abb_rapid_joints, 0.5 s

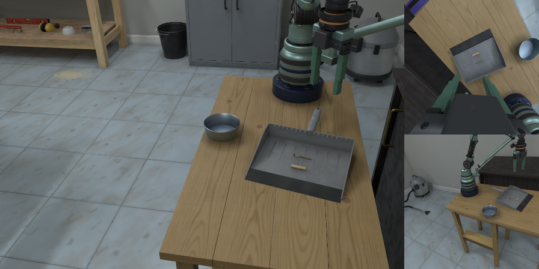R joints -52 17 87 76 49, 273 343 995, 0 0 -100, 4 -100 0, 56. Camera 961 906 1427, -44 -71 -55, -84 55 -4
MoveAbsJ [-51.5,17.4,86.9,75.7,49.3], vmax, fine, tool0;
g_MoveTo 56.0;

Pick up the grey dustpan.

MoveAbsJ [-51.7,13.3,95.9,70.8,30.1], vmax, fine, tool0;
